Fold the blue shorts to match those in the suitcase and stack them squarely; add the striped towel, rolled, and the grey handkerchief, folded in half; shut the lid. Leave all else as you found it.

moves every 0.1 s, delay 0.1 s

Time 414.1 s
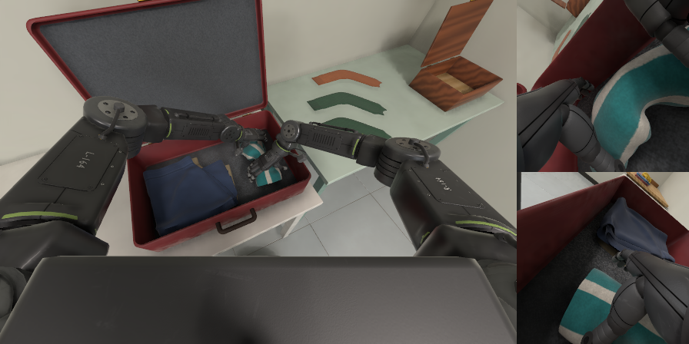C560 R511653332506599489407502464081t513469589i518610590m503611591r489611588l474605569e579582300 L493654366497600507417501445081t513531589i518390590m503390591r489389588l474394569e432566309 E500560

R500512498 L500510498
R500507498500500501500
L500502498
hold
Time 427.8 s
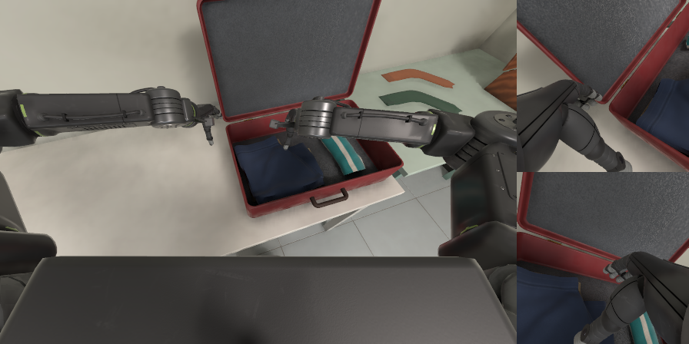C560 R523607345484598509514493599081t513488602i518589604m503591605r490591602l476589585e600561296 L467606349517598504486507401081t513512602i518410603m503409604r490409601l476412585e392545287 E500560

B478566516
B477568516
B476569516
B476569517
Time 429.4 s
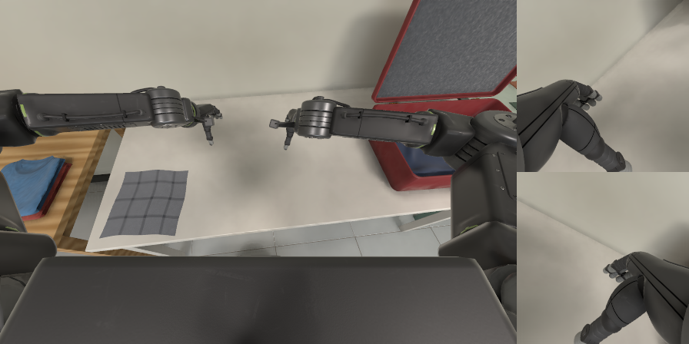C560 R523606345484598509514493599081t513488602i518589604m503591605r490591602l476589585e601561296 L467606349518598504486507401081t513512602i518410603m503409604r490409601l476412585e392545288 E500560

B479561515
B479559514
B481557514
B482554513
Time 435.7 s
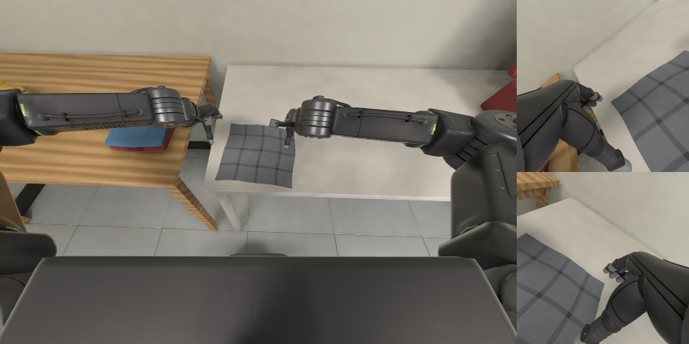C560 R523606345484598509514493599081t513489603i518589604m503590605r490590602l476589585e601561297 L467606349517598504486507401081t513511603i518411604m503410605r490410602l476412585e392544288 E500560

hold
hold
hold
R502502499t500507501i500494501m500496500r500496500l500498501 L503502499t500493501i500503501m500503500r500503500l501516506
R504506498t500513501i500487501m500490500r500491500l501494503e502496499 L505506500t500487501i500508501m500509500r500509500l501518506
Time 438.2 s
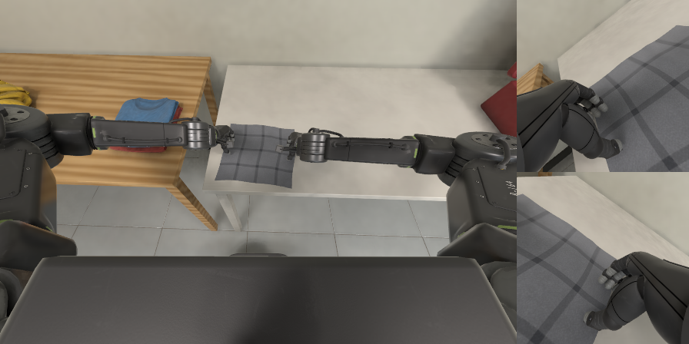C560 R528629344484598507513495599044t513511604i518567605m503568605r490568602l477570592e602569293 L475629351517598503487506401044t513489604i518433605m503432605r490432602l477430591e401558296 E500560

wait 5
L500500500
R500501499 L500501500
L500502499
R500502499 L501503499
R500502499 L501503499
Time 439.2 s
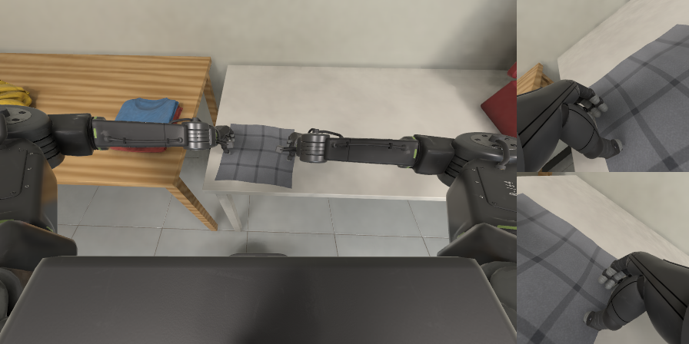C560 R528630344484598507513495599044t513511604i518567605m503568605r490568602l477570592e602569293 L475630351517598503487506401044t513489604i518433605m503432605r490432602l477430591e401558296 E500560

R499502500 L501503499
R499502500 L501503499
L501503499
R500500499 L501503499
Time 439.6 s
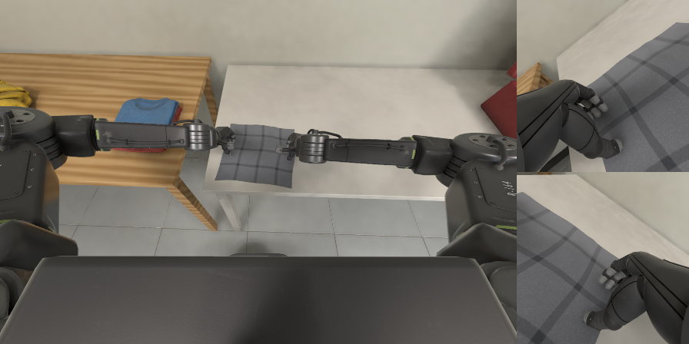C560 R528631344484598507513495599044t513511604i518567605m503568605r490568602l477570592e602569293 L475631351517598503487506401044t513489604i518433605m503432605r490432602l477430591e402559296 E500560

R500500499 L500503499
R500501499 L500503499
L500503499
L501504499
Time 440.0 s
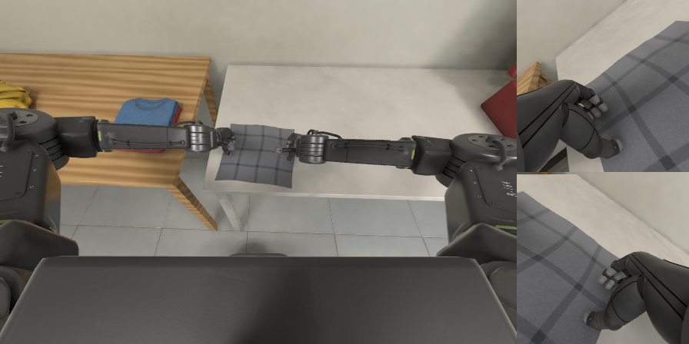C560 R528631344484598507513495599044t513511604i518567605m503568605r490568602l477570592e602570293 L475632351517598503487506401044t513489604i518433605m503432605r490432602l477430591e402560296 E500560

R500501499
L500503500
Lt500500501
hold
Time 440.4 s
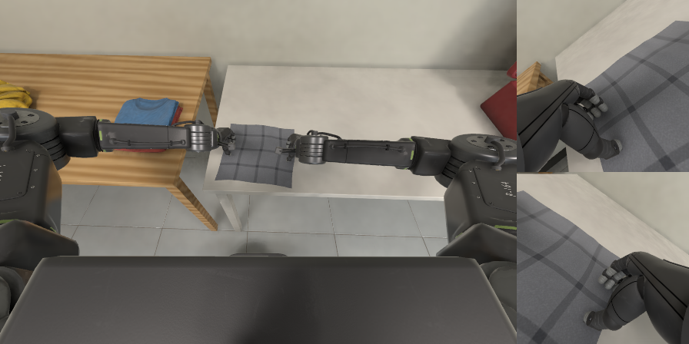C560 R528632345484598507513495599044t513511604i518567605m503568605r490568602l477570592e602570293 L476632351517598503487505401044t513489604i518433605m503432605r490432602l477430591e402560297 E500560

L500503499500500500500
hold
hold
hold
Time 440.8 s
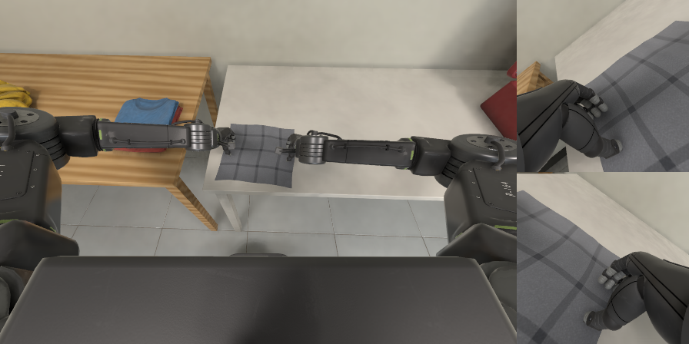C560 R528632345484598507513495599044t513511604i518567605m503568605r490568602l477570592e602570293 L476632351517598502487505401044t512489605i518433605m503432605r490432602l477430591e402559297 E500560

R500500500
R499501500 L500503499
R499502500
R499502500 L500502499
R500502500 Lt501500500
R500502500
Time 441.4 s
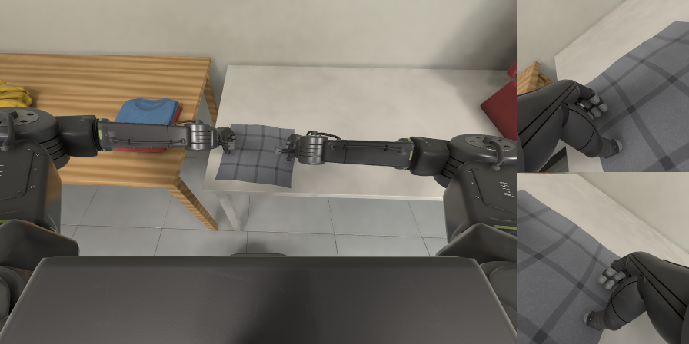C560 R528632345484598507513495599044t513511604i518567605m503568605r490568602l477570592e601570293 L476632351517598502487505401044t512489605i518433605m503432605r490432602l477430591e402559297 E500560

R500502499
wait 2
Rt500503500i500497500m500497500r500497500l500497500 Lt501497500i500503500m500503500r500503500l500504500
Rt500505500i500495500m500495500r500495500l500494500 Lt500495500i500505500m500505500r500505500l500507500
R500502500i500495500m500495500 Li500505500m500505500r500505500
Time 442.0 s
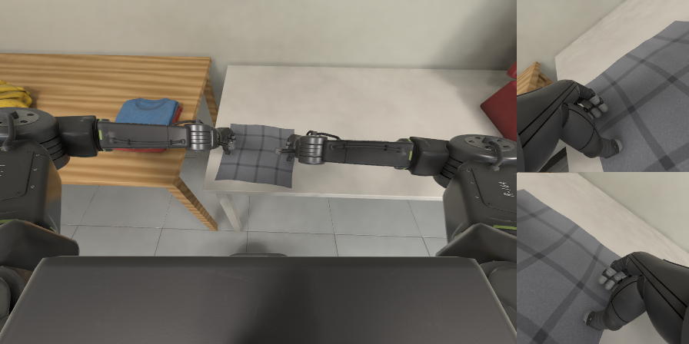C560 R528632345484598507513495599042t513512604i518566605m503566605r490567602l477568592e601571293 L476632351517598503487505401042t512488605i518434606m503434605r490433602l477433591e402559297 E500560

Rt500505500i500495500m500495500r500495500l500494500 Lt500495500i500505500m500505500r500505500l500506500
Ri500495500m500495500r500495500l500494500 Li500506500m500505500r500506500l500506500
Rt500504500i500495500m500495500r500495500l500495500 Lt500495500i500506500m500505500r500506500l500505500
Rt500504500i500495500m500495500r500495500l500495500 Lt500495500i500506500m500505500r500506500l500505500
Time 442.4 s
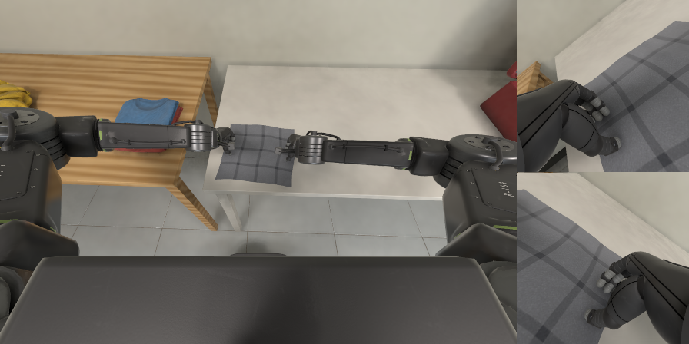C560 R528632345484598507513495599033t513514604i518559605m503559605r490560602l477560592e601571294 L476632351517598503487505401032t513485605i518441606m504441605r490441602l477441591e402560297 E500560

Rt500505500i500495500m500495500r500495500l500495500 Lt500494500i500506500m500505500r500506500l500505500
Ri500495500m500495500r500495500l500495500 Lt500494500i500506500m500505500r500506500
Rt499505500i500495500m500495500r500495500l500495500 Lt500494500i500506500m500505500r500506500l500504500
Rt499505500i500495500m500495500r500495500l500495500 L500503500t500493500i500506500m500505500r500506500l500504500
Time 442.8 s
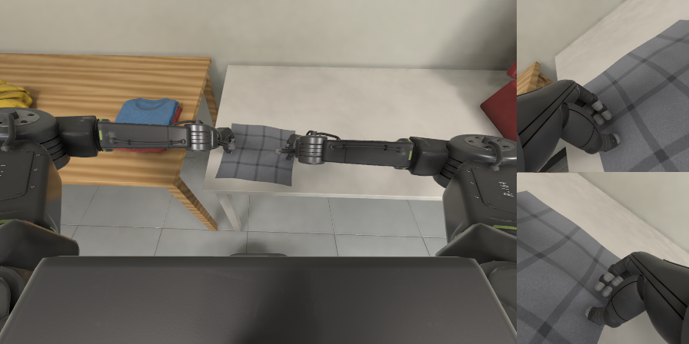C560 R528632345484598507513495599023t513518604i518553605m503553605r490554602l477554592e601571294 L476632351517598503487505401020t513481605i518449606m504447605r490448603l477446591e403560297 E500560

Rt499506500i500495500m500495500r499495500l500495500 Lt499493500i500506500m500505500r500506500l500504500
R500503499t500506500i500494500m500495500r499495500l500495500 Lt499493500i500507500m500505500r500506500l500504500
Rt500506500i500494500m500495500r500495500l500495500 Lt499493499i500507499m500505500r500506499l500504500
Rt500506500i500494500m500495500r500495500l500495500 Lt499493499i500506498m500505500r500506499l500504500
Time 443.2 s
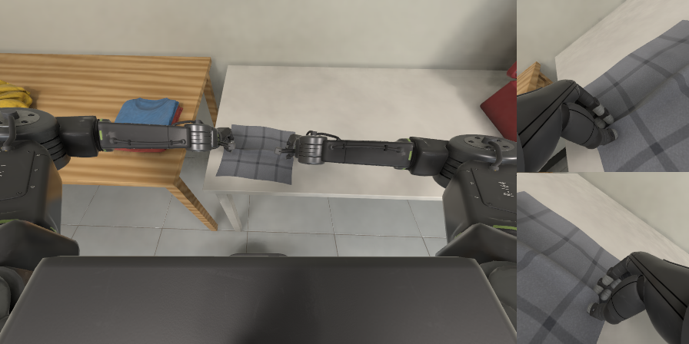C560 R528632345484598507513495599011t513523605i518547606m503547605r489548602l476548592e601571294 L476632351517598503487505401006t513474605i518456606m504453605r490456603l477452591e403560297 E500560

R500502500t499506500i500494499m500496500r500495500l501495500 L499502499t500493499i500505498m500505500r500505500l500504500
Rt499507499i500494498m500496500r500495500l501495500 Lt500494500m500504501l500504500
Rt499507499m500496500r500495500 L499503499t500499500m500504501l500505500
Rt500505499m500495500r500496500 Lt500494498i499502499m500500499
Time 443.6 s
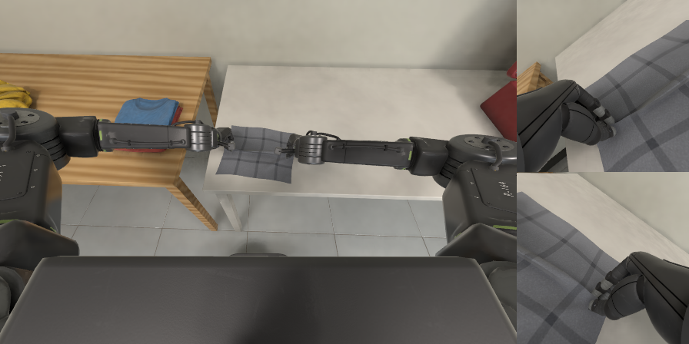C560 R528632345484598507513495599002t513527605i518540605m503542605r489542602l477541592e601571294 L476632351518598503487506401000t513470605i518459605m504459605r490461602l476457592e402560297 E500560

Rt500508498m500499500l500499500 Lt501483494i499507497m500503498
Rt501517494i499493497m500498498 L500503499t502475490i498511495m500505497
Rt502525490i498489495m501496497 Lt503474488i498513494
Rt503525489i498488494
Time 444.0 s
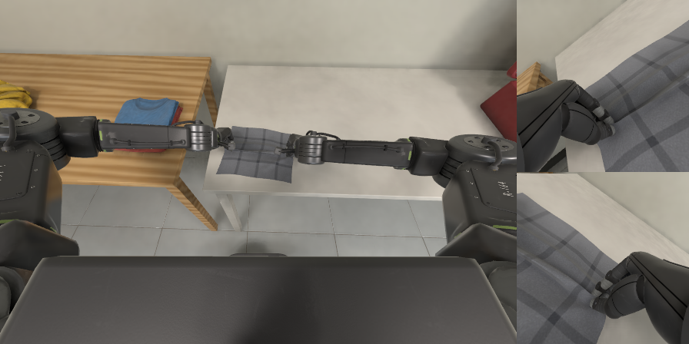C560 R528632345484598507513495599000t513531604i518541605m503540604r489538602l477540592e601571294 L476632351518598503487505401000t512468605i516458605m503460604r490462602l477460591e402560297 E500560

hold
Rt502524489i496487494m500495498
R500502499
L499503499
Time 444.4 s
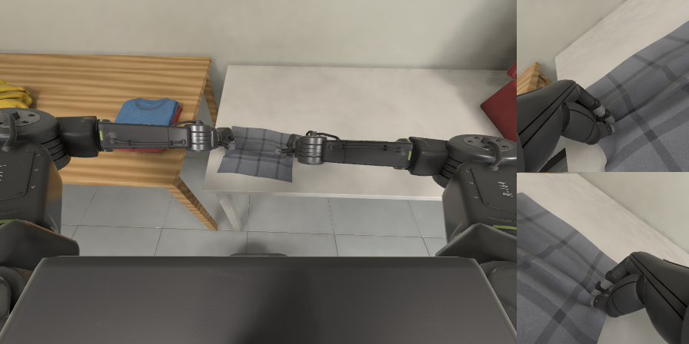C560 R528632345484598507513495599000t514532604i519541605m504539604r489538602l477540592e601571294 L476632351517598503487505401000t513467604i519458605m503461604r490462602l477460591e403560297 E500560

Rt502524489i497486493
R500503499
hold
R501503499
Ri498485493
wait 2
R501498499500500501500 L499499499
R501492499 L499493499499499499500
R501484499500499501500 L499485499
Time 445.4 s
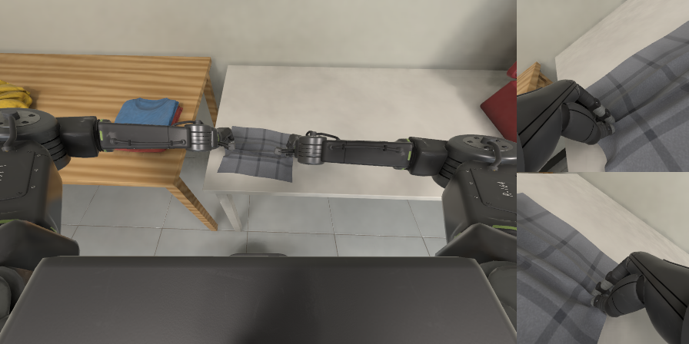C560 R528632345484598507513495599000t513532604i518541605m504539604r489538602l477540592e601571294 L476632351517598503487505401000t513467604i519458605m503460604r490462602l477460591e403560297 E500560

R501477499 L499477499
R501473498 L499473498500499500500
R501472498 L499472498
R501471499499499500500 L499472499
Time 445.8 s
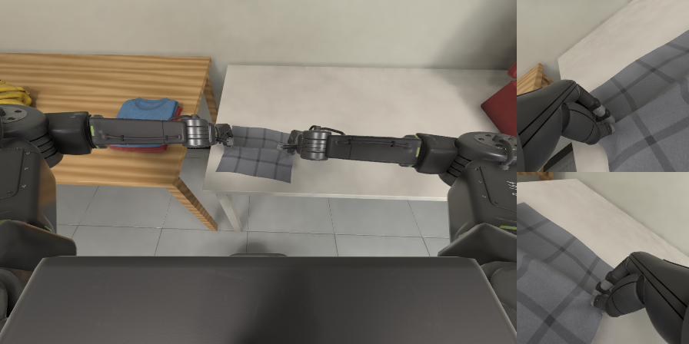C560 R528627344483598507512495599000t513532604i518541605m504538604r489538602l477540592e603568293 L476627351518598503488505401000t513467604i519458605m503460604r490462602l477460591e401557296 E500560

R501471500e503483502 L499472499499499500500e498481500
R501472500e503483502 L499471499
R501471500e503483502 L499471499
R501471500 L499471499
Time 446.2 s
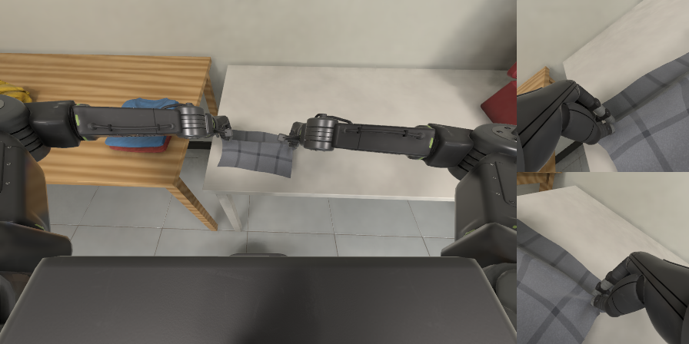C560 R528618345483598506511496599000t513532604i518541605m504538604r489538602l477540592e604564293 L475618351518598502489504401000t513467604i519458605m503460604r490462602l477460591e400551295 E500560

R501471499499499500500 L499471499
R501472500 L499471499499499501500
R501472500499498500500e503478501 L500472498499498501500
R501471500499497500500e503473501 L500472498498498500500
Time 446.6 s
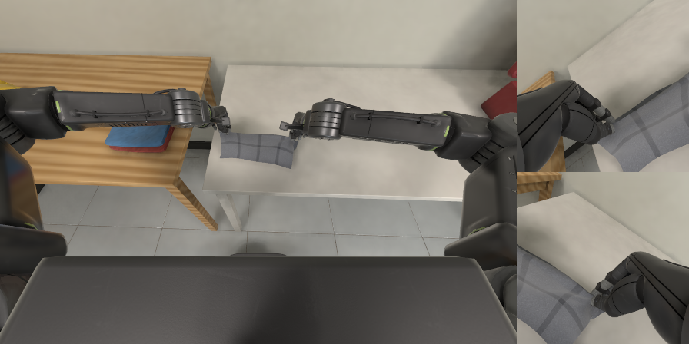C560 R528608345483598506511496599000t513532604i518542605m504538604r489538602l477540592e605559293 L475609351518598502489504401000t513467604i519458605m503460604r490462602l477460591e399546294 E500560

R501471501498497500500 L500471497498497500500
R501471501498497500500 L499471496498497500500
R501472502498497500500 L499471495498497500500
R502473502498497500500 L499473495499497501500e500484498
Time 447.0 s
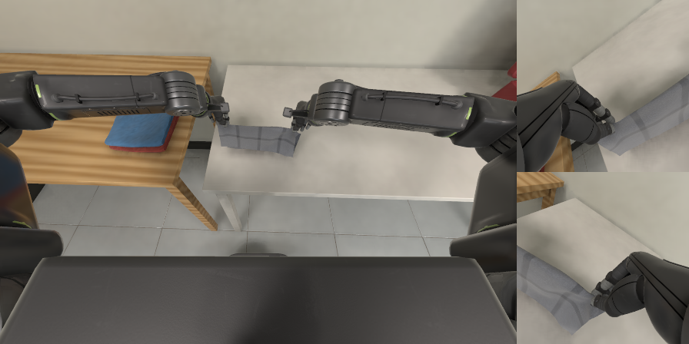C560 R528599345483598503508498600000t513532604i518542605m504538604r489538602l477540592e606551294 L475600350518598500492502400000t513467604i519458605m503460604r490462602l477460591e398542294 E500560

R502476502499497500500e502482498 L500477495499497501500
R501480501499497500500e501483499 L500481496
R501486501e501485499 L500486497499498500500
R501491500e501490499 L499491498
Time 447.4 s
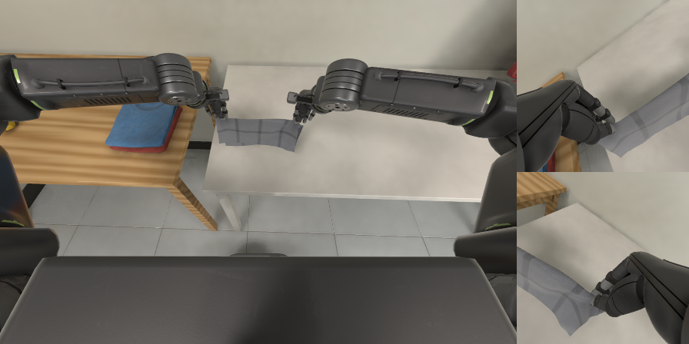C560 R528592346482598501505500600000t513533604i518542605m504538604r489538602l477540592e606546293 L475593349518598500496500400000t513467604i519458605m503460604r490462602l477460591e398537293 E500560

Re501494499
hold
hold
hold
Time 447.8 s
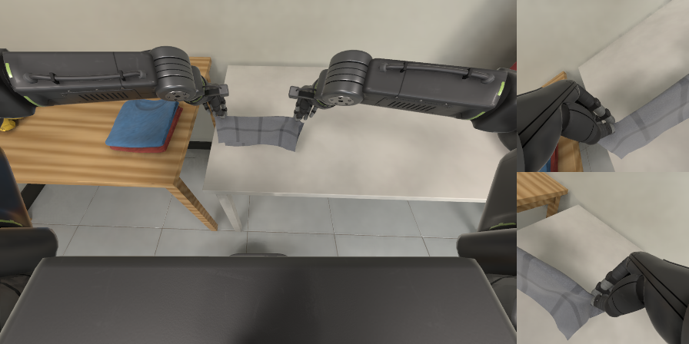C560 R529590346482598501504500600000t513533604i518542605m504538604r489538602l477540592e606543293 L475590348518598499497500400000t513467604i519458605m503460604r490462602l477460591e398536293 E500560

hold
hold
hold
hold
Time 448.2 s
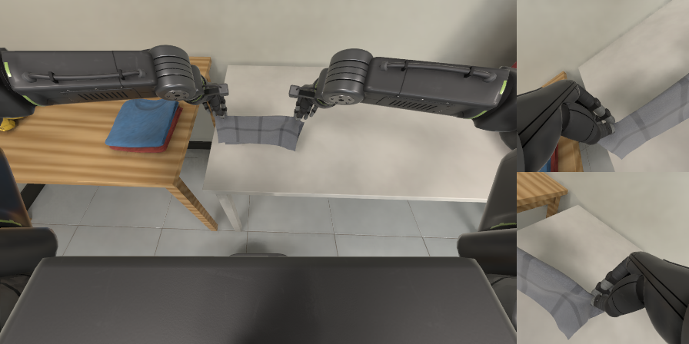C560 R529590346482598501504500600000t513533604i518542605m504538604r489538602l477540592e606543293 L475590348518598499497500400000t513467604i519458605m503460604r490462602l477460591e398536293 E500560

hold
hold
hold
hold
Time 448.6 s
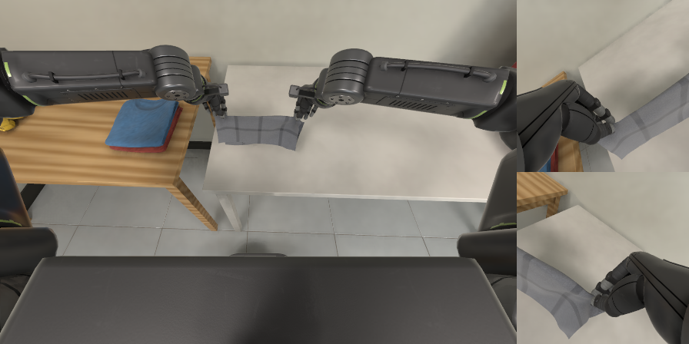C560 R529590346482598501504500600000t513533604i518542605m504538604r489538602l477540592e606543293 L475590348518598499497500400000t513467604i519458605m503460604r490462602l477460591e398536293 E500560

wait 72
R500498499 L499497499
R500493499e500493500 L499492499e501493501
R500486499e500486500 L499485500e501485501
R501478499e500478500 L499477500e501477501
R501471499e500472500 L499470499e501472501
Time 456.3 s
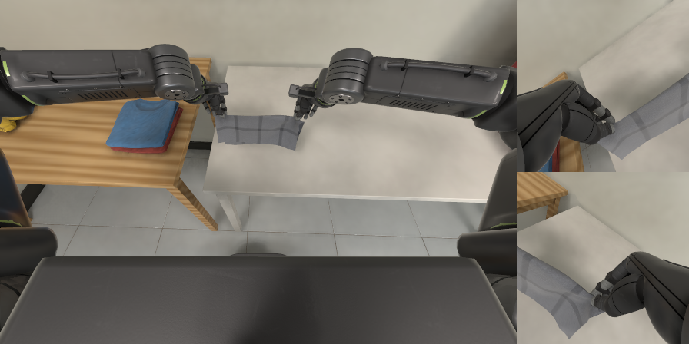C560 R528589346482598501504500600000t513533604i518542605m504538604r489538602l477540592e606543293 L475590348518598499497500400000t513467604i519458605m503460604r490462602l477460591e398536292 E500560

R501464500e500468500 L499463499e501468500
R501465500e500468500 L499465499e501469500
R501468499e500471500 L499468499e501471500
R501472499e500474500 L499472500e501474501
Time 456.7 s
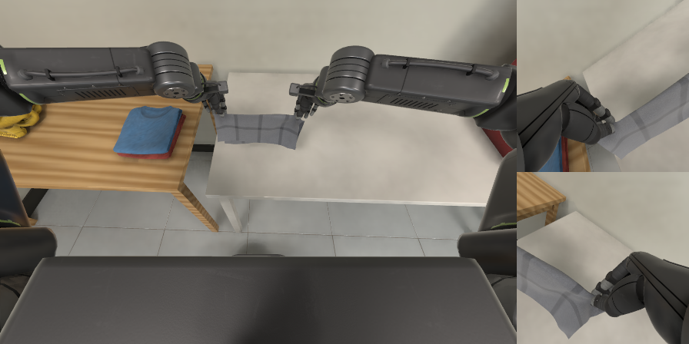C560 R529588346482598501504500600000t513533604i518542605m504538604r489538602l477540592e606543293 L475588348518598499497500400000t513467604i519458605m503460604r490462602l477460591e398535292 E500560

R501471499e500473500 L499472500e501473501
R500472500e500472500 L499472500e501473501
R500473499e500473500 L499473499e501474501
R500473499e500474500 L499473499e501474501
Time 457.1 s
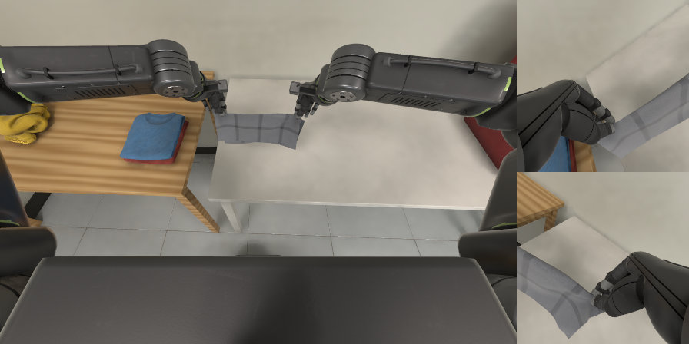C560 R529588346482598500504500600000t513533604i518542605m504538604r489538602l477540592e606542293 L475588348518598499497500400000t513467604i519458605m503460604r490462602l477460591e398535292 E500560

R501473499e500474500 L499473499e501474501
R501472499e500473500 L499473499e501473501
R501475500e500474500 L499475499e501474501
R501480499e500478501 L499481499e501478502
